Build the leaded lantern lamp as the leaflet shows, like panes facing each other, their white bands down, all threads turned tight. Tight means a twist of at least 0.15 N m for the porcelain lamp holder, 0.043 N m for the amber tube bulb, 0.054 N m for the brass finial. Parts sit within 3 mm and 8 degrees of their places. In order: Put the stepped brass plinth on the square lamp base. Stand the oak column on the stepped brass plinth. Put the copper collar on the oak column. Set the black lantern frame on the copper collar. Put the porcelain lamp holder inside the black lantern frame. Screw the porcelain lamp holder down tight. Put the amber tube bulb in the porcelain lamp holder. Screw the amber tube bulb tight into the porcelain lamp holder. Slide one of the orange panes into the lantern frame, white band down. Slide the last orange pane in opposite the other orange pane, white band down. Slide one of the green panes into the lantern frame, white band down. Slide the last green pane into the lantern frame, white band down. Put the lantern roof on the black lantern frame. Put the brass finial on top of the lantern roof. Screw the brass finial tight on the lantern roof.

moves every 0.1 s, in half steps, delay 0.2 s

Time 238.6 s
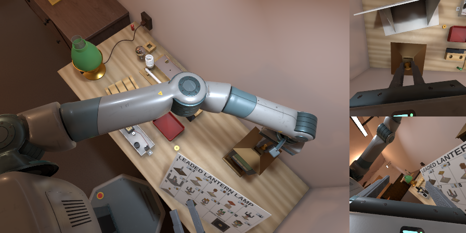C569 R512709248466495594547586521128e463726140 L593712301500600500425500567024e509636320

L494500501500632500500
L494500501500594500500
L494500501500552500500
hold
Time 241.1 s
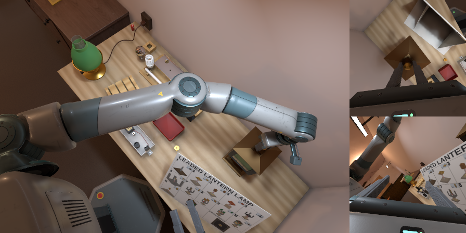C569 R512709248466495594547586521128e463726140 L592712301500600500404500471035e510636320

L494498501500360500500
L494498501500358500500
L496498500500358500500
L497498501501358498500
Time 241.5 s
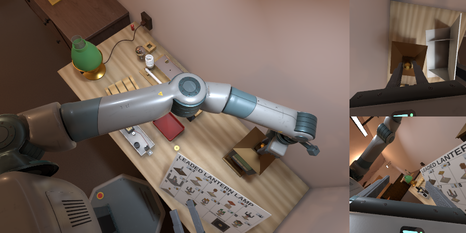C569 R512709248466495594547586521128e463726140 L593713301500600500456500410035e510637320

L497498501500358500500
L497498501500358500500
L494498501500360500500e503512492
L494498501500360500500
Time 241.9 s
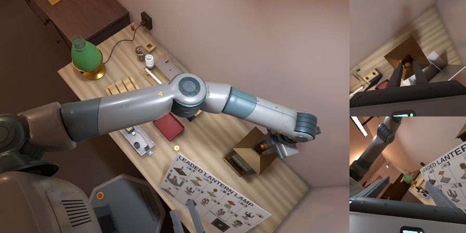C569 R512709248466495594547586521128e463726140 L593713301500600500537500407035e510637320

L494498501500358500500
L496498502500358500500
L497496501500358500500
L496496500500360500500
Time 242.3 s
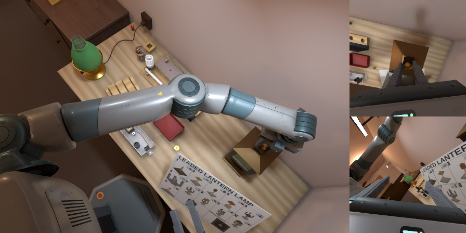C569 R512709248466495594547586521128e463726140 L593713301500600500593500464035e509638320

L496498500500360500500
L496498500500358500500
L496498502500382500500
L497498501500426500500
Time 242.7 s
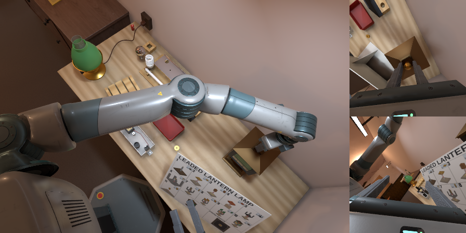C569 R512709248466495594547586521128e463726140 L593712301500600500590500544035e509639320

hold
L496498500
L496496500500498500486
hold
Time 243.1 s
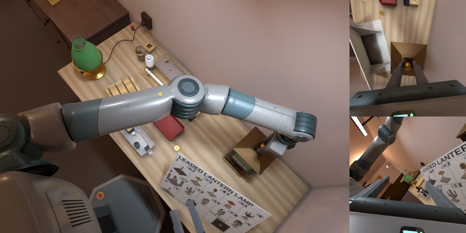C569 R512709248466495594547586521128e463726140 L593713301500600500556500583035e509639320

hold
hold
L494496501500526500496
L494496501500570500500
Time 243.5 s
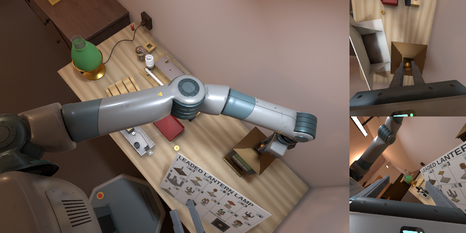C569 R512709248466495594547586521128e463726140 L593713301500600500555500584024e509639320

L494496501500608500500
L496496502500630500500
L496496502500638500500
L497496501500640500500
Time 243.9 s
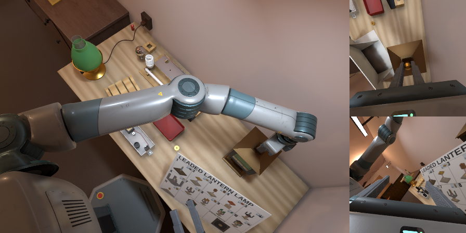C569 R512709248466495594547586521128e463726140 L593713301500600500584500554024e509639320

L496496500500642500500
L496498500500642500500
L496498500500642500500
L496498500500640500500
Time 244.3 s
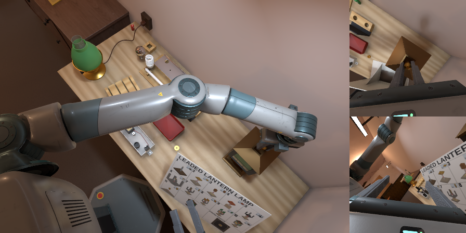C569 R512709248466495594547586521128e463726140 L593713301500600500597500476024e510638320

L496496500500640500500
L496496500500642500500
L497498501500642500500
L497498501500642500500
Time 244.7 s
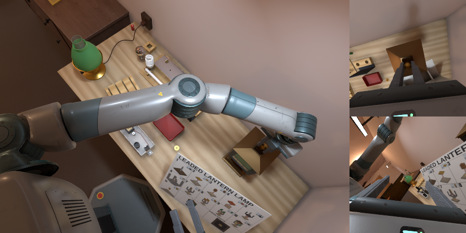C569 R512709248466495594547586521128e463726140 L593713301500600500548500412024e510638320

L496498500500642500500
L496496500500642500500
L496496500500640500500
L497496501500640500500
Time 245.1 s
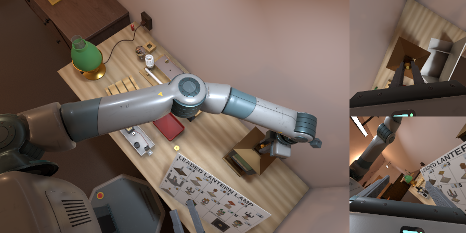C569 R512709248466495594547586521128e463726140 L593713301500600500468500405024e510637320

L497496501500640500500
L496496500500642500500
L496496500500642500500
L496496500500642500500
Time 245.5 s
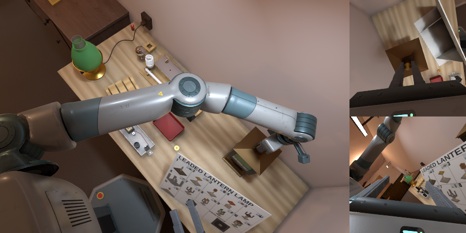C569 R512709248466495594547586521128e463726140 L593713301500600500409500459024e510637320

L494496501500642500500
L494496501500642500500
L494496501500640500500
L494498501500640500500
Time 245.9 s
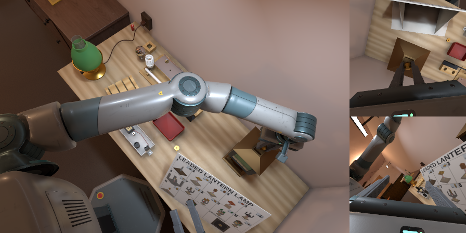C569 R512709248466495594547586521128e463726140 L593713301500600500408500540024e509636320

L494496501500642500500
L494496501500642500500
L496496500500616500500
L497496501500572500500
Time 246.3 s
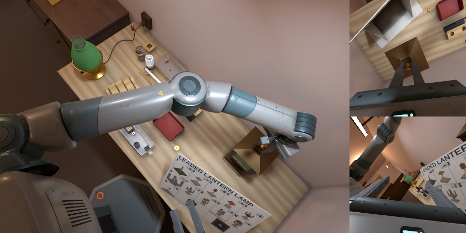C569 R512709248466495594547586521128e463726140 L593713301500600500467500594024e509636321

hold
hold
hold
hold
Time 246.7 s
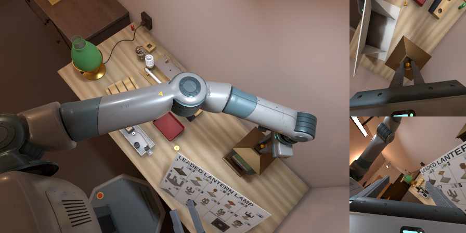C569 R512709248466495594547586521128e463726140 L593713301500600500508500600024e510636320

L494496501500500500511
hold
hold
hold
L496500500500492500500
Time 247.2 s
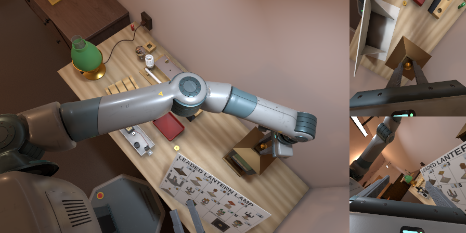C569 R512709248466495594547586521128e463726140 L593713301500600500508500600035e510636320

L496500500500454500500
L496498500500412500500
L496498502500378500500
L496496502500366500500
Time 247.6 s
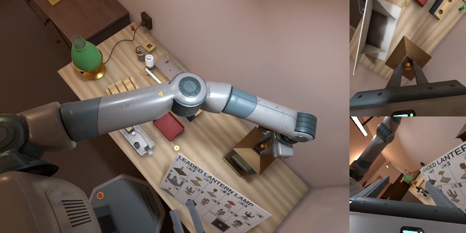C569 R512709248466495594547586521128e463726140 L593713301500600500501500600035e510636320

L496498502500360500500
L496498500500360500500
L496498500500358500500
L496498500500358500500
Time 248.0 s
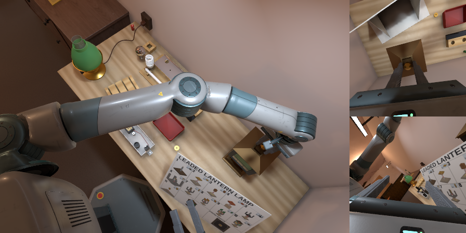C569 R512709248466495594547586521128e463726140 L593713301500600500433500575035e510636320

L497498501500358500500
L497498501500360500500
L497496501501360498500
L494496501501360498500
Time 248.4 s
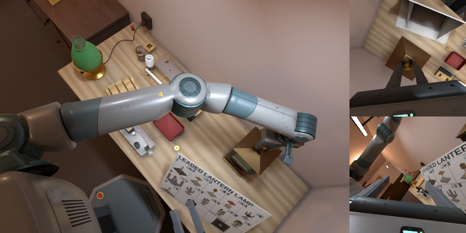C569 R512709248466495594547586521128e463726140 L593713301500600500400500501035e510636320

L494496501501358498500
L494498501500358500500e499510494
L496498500498358499500
L496498500498358499500
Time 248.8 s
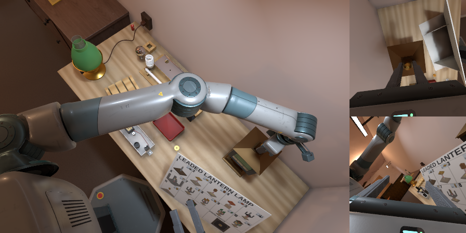C569 R512709248466495594547586521128e463726140 L593713301500600500431500428035e510636320

L497498501500360500500
L497498501500360500500
L496498500500360500500
L496498500500358500500
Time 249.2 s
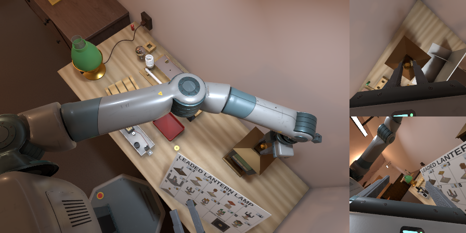C569 R512709248466495594547586521128e463727140 L593713301500600500507500400035e509638320

L494498501500358500500
L496498502500358500500
L496498502500358500500
L496498502500360500500
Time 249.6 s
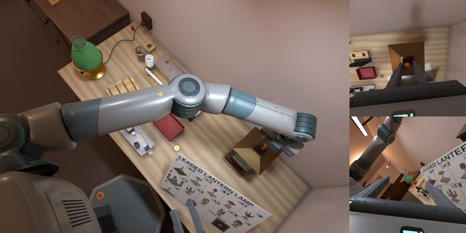C569 R512709248466495594547586521128e463727140 L593713301500600500578500437035e509638320

L496498500500360500500
L496498500500360500500
L496498500500358500500
L494498501500366500500
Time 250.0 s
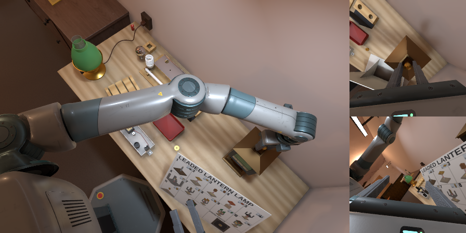C569 R512709248466495594547586521128e463727140 L593713301500600500599500514035e509638320

L494496501500404500500
L496496502500448500500
hold
L497498501500496500486
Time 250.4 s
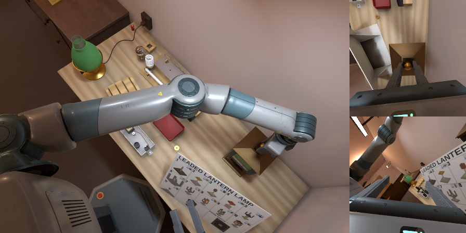C569 R512709248466495594547586521128e463727140 L593713301500600500562500578035e509639320

hold
hold
hold
L496498500500508500500
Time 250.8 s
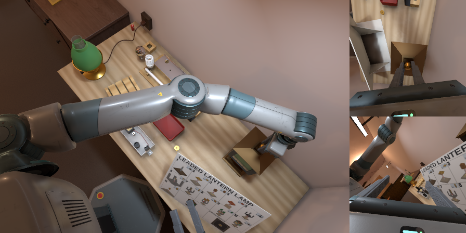C569 R512709248466495594547586521128e463727140 L593713301500600500556500583024e509639320

L496498500500546500496
L496498500500590500500
L496498500500622500500
L496498500500634500500
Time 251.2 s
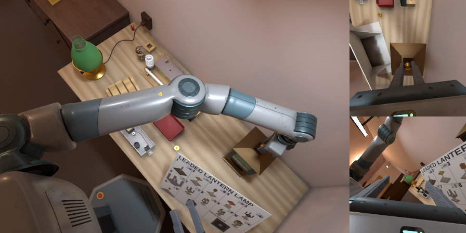C569 R512709248466495594547586521128e463727140 L593713301500600500567500574024e509639320

L496498500500638500500
L496498500500640500500
L496498500500642500500
L496498502500642500500
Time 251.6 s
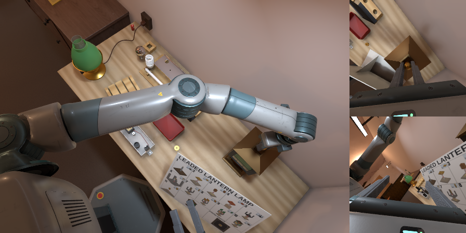C569 R512709248466495594547586521128e463727140 L593713301500600500600500506024e509638320

L496498502500642500500
L497498501500640500500
L497498501500640500500
L497498501500642500500
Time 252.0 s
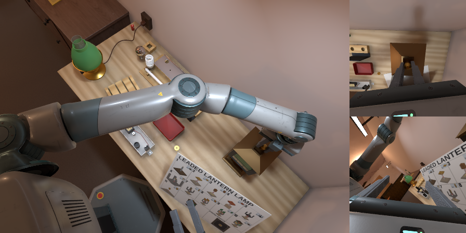C569 R512709248466495594547586521128e463727140 L593713301500600500572500431024e510638320

L497498501500642500500
L497498501500642500500
L497498501500642500500
L496498500500642500500
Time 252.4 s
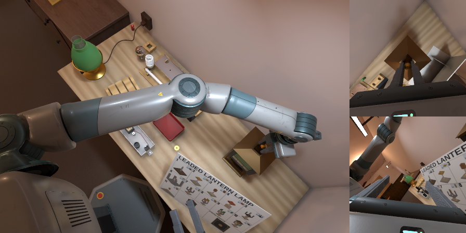C569 R512709248466495594547586521128e463727140 L593713301500600500498500400024e510637320

L496498500500640500500
L496498500500640500500
L496498500500640500500
L496498500500642500500
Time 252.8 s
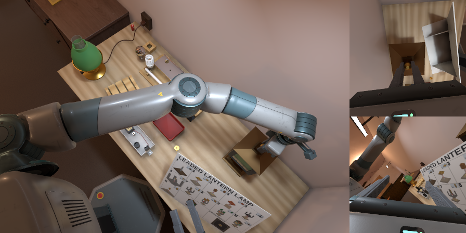C569 R512709248466495594547586521128e463727140 L593713301500600500425500434024e510637320

L496498500500642500500
L496498500500642500500
L496498502500642500500
L496498502500642500500
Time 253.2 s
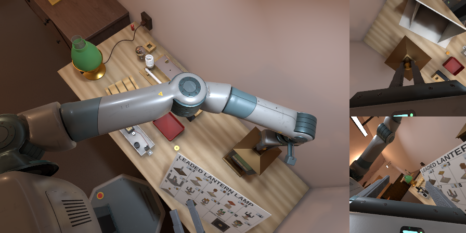C569 R512709248466495594547586521128e463727140 L593713301500600500400500510024e510636320

L496498502500640500500
L496498502500640500500
L496498502500642500500
L497498501500634500500
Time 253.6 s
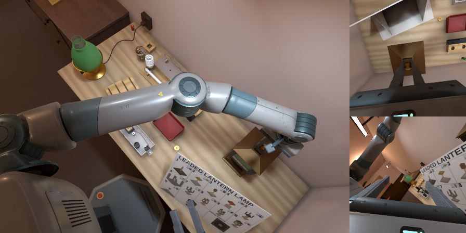C569 R512709248466495594547586521128e463727140 L593713301500600500440500580024e510636320

L497498501500596500500
hold
hold
hold
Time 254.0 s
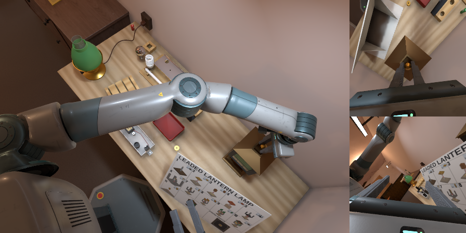C569 R512709248466495594547586521128e463727140 L593713301500600500504500600024e510636320

L494498501500502500500
hold
hold
hold
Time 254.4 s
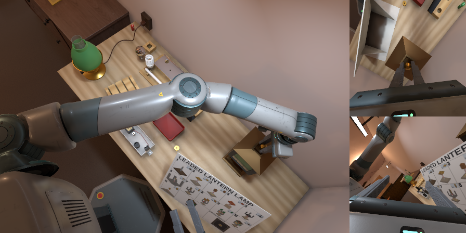C569 R512709248466495594547586521128e463727140 L593713301500600500509500600024e510636320

hold
hold
hold
L494498501
hold
hold
L494498501500500500511
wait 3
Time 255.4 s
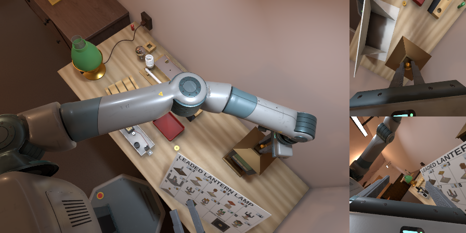C569 R512709248466495594547586521128e463727140 L593713301500600500509500600029e510636320

L497498501500476500500
L497498501500432500500
L496496500500394500500
L494496501500372500500
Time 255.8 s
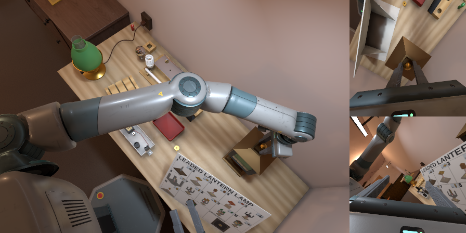C569 R512709248466495594547586521128e463727140 L592713301500600500506500600035e510636320

L494496501501364498500
L496498502501362498500
L497498501500362500500
L497498501500362500500
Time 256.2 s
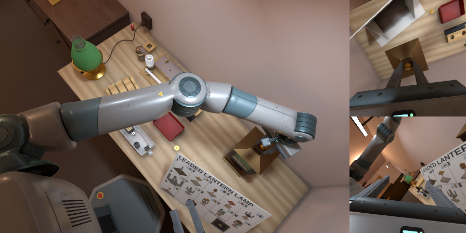C569 R512709248466495594547586521128e463727140 L592713301500600500443500582035e510636320

L496498500498362499500
L494498501500362500500
L494498501500362500500
L494498501500362500500e503512492
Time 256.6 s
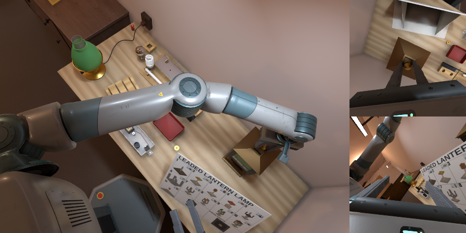C569 R512709248466495594547586521128e463727140 L593713301500600500401500515035e510636320

L497498501501362498500
L497498501501362498500
L497498501501362498500
L496498500500362500500
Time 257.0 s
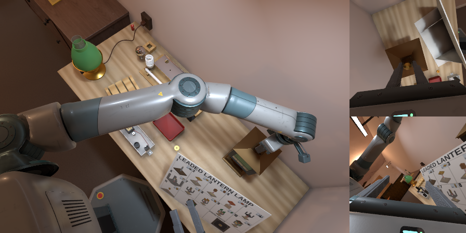C569 R512709248466495594547586521128e463726140 L592713301499600500421500439035e509637320

L496498500498362499500
L496498500498362499500
L494498501500362500500
L496498502500362500500
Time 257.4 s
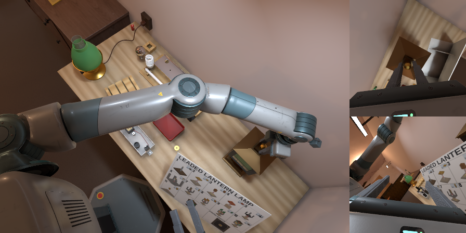C569 R512709248466495594547586521128e463726140 L592713301500600500489500401035e509638320

L496498502500386500500
L496498500500428500500
hold
hold
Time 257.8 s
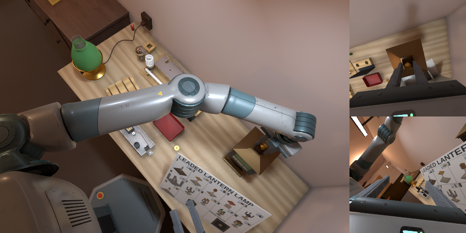C569 R512709248466495594547586521128e463726140 L592713301500600500562500422035e509638320

L496496502500498500486
hold
hold
hold
